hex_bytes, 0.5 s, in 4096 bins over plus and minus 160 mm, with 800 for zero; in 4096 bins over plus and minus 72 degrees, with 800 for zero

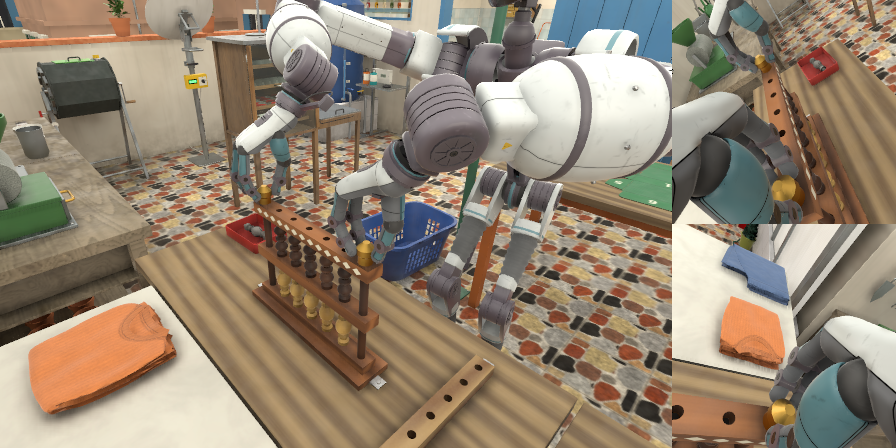R -150 340 760, 0 100 -1, -94 0 -34, 22, tips 21 36 153, 34 78 154, 9 78 154. L 50 340 535, 0 100 -1, 75 0 -67, 22, tips 21 -36 153, 34 -78 154, 9 -78 154. Base. Camera 623, 0 49 87, 100 0 0

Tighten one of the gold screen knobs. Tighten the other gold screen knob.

7FE80C7F68027FDDDEF167FC7A082C80582780D7FF8268128077FF7FB8037FDDDDF1E7EE87A83A80C7C181C7FF7D3815800800800
